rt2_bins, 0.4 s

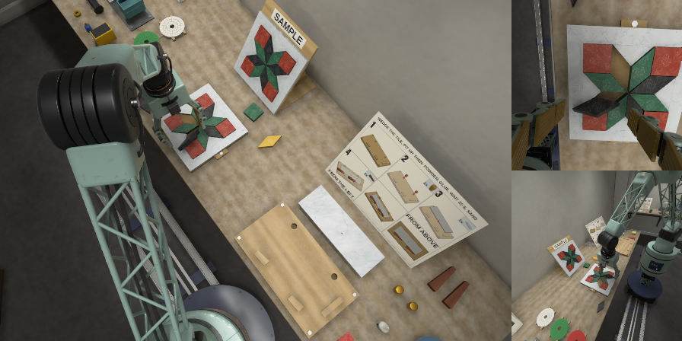R 613 -375 85, -19 0 -98, -10 -99 2, 115. Base. Camera 23 -239 1272, 27 -19 -94, -61 -79 -1

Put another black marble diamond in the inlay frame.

0 131 130 127 134 139 176 89 128 128 128
